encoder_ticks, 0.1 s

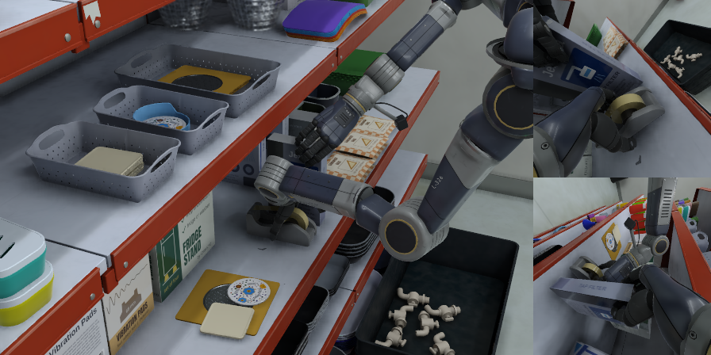R joints 46 87 -123 101 32 -10 -3, 514 -93 171, 64 0 -76, -2 100 -1, 31, tips 15 21 124, 21 67 126, 4 68 126, -13 67 122, -27 64 109. L joints -6 31 -12 54 46 -62 -89, 553 -13 30, 27 -6 -96, -3 100 -7, 71, tips 15 -6 125, 21 -88 126, 4 -97 125, -13 -88 122, -28 -91 109. Torso joints 682. Camera 44 1187 879, 36 -80 -49, -91 -41 -1
2572,3033,648,3199,2413,1934,2014,31,15,21,124,21,67,126,4,68,126,-13,67,122,-27,64,109,1977,2402,1912,2660,2569,1344,1034,71,15,-6,125,21,-88,126,4,-97,125,-13,-88,122,-28,-91,109,682

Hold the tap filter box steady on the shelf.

2572,3032,648,3198,2413,1937,2013,17,15,37,121,21,59,123,4,62,123,-12,64,121,-27,64,109,2000,2387,1955,2638,2687,1334,931,70,15,-7,125,21,-86,126,5,-97,125,-13,-87,122,-28,-89,109,682
